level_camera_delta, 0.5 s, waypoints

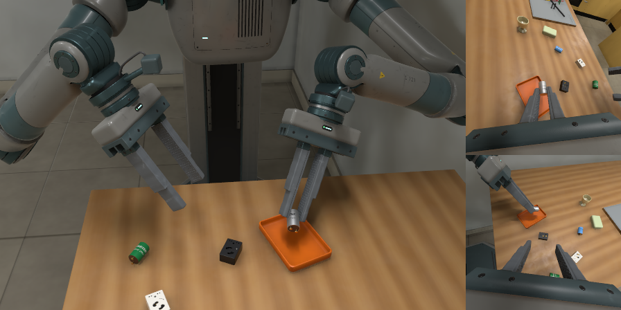R -76 484 565, 54 82 -19, -34 0 -94, 64. L 105 543 572, -30 79 -54, -93 -37 -2, 19. Camera 615, 0 59 80, 100 0 0

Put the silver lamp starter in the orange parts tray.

R501500500500500501500 L503526499484526465481
